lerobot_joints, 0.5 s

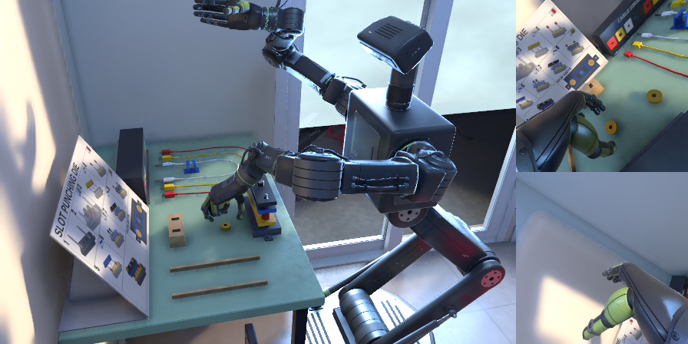R joints 116 53 -61 123 -144 89 -24, 469 -206 564, 85 51 17, 51 -86 2, 96, tips 15 -12 123, 21 106 124, 4 106 125, -13 107 122, -28 104 102. L joints 107 17 -113 107 61 -63 90, 482 -13 47, 0 0 -100, -98 21 0, 61, tips 15 -9 124, 23 -85 125, 7 -85 126, -10 -40 66, -21 -39 59. Torso joints 305. Camera 608 1001 815, -18 -83 -52, -98 21 0
{"right_j1.pos": 115.6, "right_j2.pos": 52.6, "right_j3.pos": -60.6, "right_j4.pos": 122.6, "right_j5.pos": -143.9, "right_j6.pos": 88.6, "right_j7.pos": -23.9, "right_grip.pos": 100, "right_thumb_x.pos": 15.0, "right_thumb_y.pos": -12.0, "right_thumb_z.pos": 123.1, "right_index_x.pos": 21.1, "right_index_y.pos": 105.6, "right_index_z.pos": 124.2, "right_middle_x.pos": 4.0, "right_middle_y.pos": 106.3, "right_middle_z.pos": 125.3, "right_ring_x.pos": -12.5, "right_ring_y.pos": 106.7, "right_ring_z.pos": 121.6, "right_little_x.pos": -28.1, "right_little_y.pos": 104.4, "right_little_z.pos": 102.2, "left_j1.pos": 107.1, "left_j2.pos": 17.2, "left_j3.pos": -113.1, "left_j4.pos": 107.3, "left_j5.pos": 61.0, "left_j6.pos": -62.7, "left_j7.pos": 89.6, "left_grip.pos": 63, "left_thumb_x.pos": 15.1, "left_thumb_y.pos": -8.8, "left_thumb_z.pos": 124.2, "left_index_x.pos": 23.4, "left_index_y.pos": -84.5, "left_index_z.pos": 125.3, "left_middle_x.pos": 6.5, "left_middle_y.pos": -84.5, "left_middle_z.pos": 125.5, "left_ring_x.pos": -9.6, "left_ring_y.pos": -40.1, "left_ring_z.pos": 66.0, "left_little_x.pos": -21.4, "left_little_y.pos": -38.9, "left_little_z.pos": 59.3, "t1.pos": 305.3}

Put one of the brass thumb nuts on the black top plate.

{"right_j1.pos": 115.6, "right_j2.pos": 52.6, "right_j3.pos": -60.6, "right_j4.pos": 122.6, "right_j5.pos": -143.9, "right_j6.pos": 88.6, "right_j7.pos": -23.9, "right_grip.pos": 100, "right_thumb_x.pos": 14.9, "right_thumb_y.pos": -12.0, "right_thumb_z.pos": 123.1, "right_index_x.pos": 21.1, "right_index_y.pos": 105.6, "right_index_z.pos": 124.2, "right_middle_x.pos": 3.9, "right_middle_y.pos": 106.3, "right_middle_z.pos": 125.3, "right_ring_x.pos": -12.6, "right_ring_y.pos": 106.7, "right_ring_z.pos": 121.6, "right_little_x.pos": -28.2, "right_little_y.pos": 104.3, "right_little_z.pos": 102.2, "left_j1.pos": 103.8, "left_j2.pos": 16.9, "left_j3.pos": -114.2, "left_j4.pos": 106.6, "left_j5.pos": 57.6, "left_j6.pos": -61.7, "left_j7.pos": 91.1, "left_grip.pos": 45, "left_thumb_x.pos": 15.2, "left_thumb_y.pos": -17.4, "left_thumb_z.pos": 124.3, "left_index_x.pos": 23.4, "left_index_y.pos": -74.6, "left_index_z.pos": 125.4, "left_middle_x.pos": 6.5, "left_middle_y.pos": -74.6, "left_middle_z.pos": 125.6, "left_ring_x.pos": -9.7, "left_ring_y.pos": -40.2, "left_ring_z.pos": 65.8, "left_little_x.pos": -21.0, "left_little_y.pos": -38.9, "left_little_z.pos": 58.6, "t1.pos": 305.3}
